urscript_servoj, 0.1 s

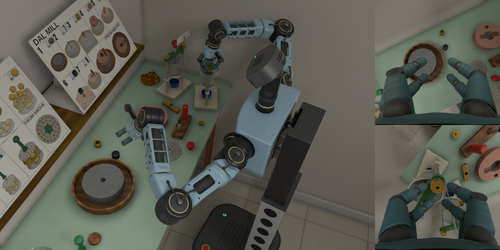R joints 136 69 -119 119 -78 93 169, 422 -297 262, 14 -7 -99, 54 84 1, 34, tips 18 -25 130, 19 25 131, -19 16 129, -19 -15 129. L joints 112 81 -88 128 -94 81 -59, 466 283 299, 55 -7 -83, -27 -96 -10, 39, tips 18 27 131, 19 -28 131, -19 -27 131, -19 27 131. Torso joints 733. Base. Camera -149 1011 1386, 31 -61 -73, -87 -49 4
servoj([2.3770, 1.2031, -2.0721, 2.0724, -1.3591, 1.6281, 2.9471]) # right
rq_move(176) # right
set_thumb([0.018, -0.025, 0.130]) # right
set_index([0.019, 0.025, 0.131]) # right
set_middle([-0.019, 0.016, 0.129]) # right
set_ring([-0.019, -0.015, 0.129]) # right
servoj([1.9590, 1.4160, -1.5350, 2.2390, -1.6462, 1.4071, -1.0346]) # left
rq_move(166) # left
set_thumb([0.018, 0.027, 0.131]) # left
set_index([0.019, -0.028, 0.131]) # left
set_middle([-0.019, -0.027, 0.131]) # left
set_ring([-0.019, 0.027, 0.131]) # left
set_torso([0.733])
set_base([0.000, 0.000, 0.0000])

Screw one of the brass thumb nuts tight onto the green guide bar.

servoj([2.3769, 1.2031, -2.0724, 2.0722, -1.3588, 1.6280, 2.9455]) # right
rq_move(177) # right
set_thumb([0.018, -0.025, 0.131]) # right
set_middle([-0.019, 0.024, 0.131]) # right
set_ring([-0.019, -0.024, 0.130]) # right
rq_move(165) # left
set_base([0.000, 0.000, 0.0002])
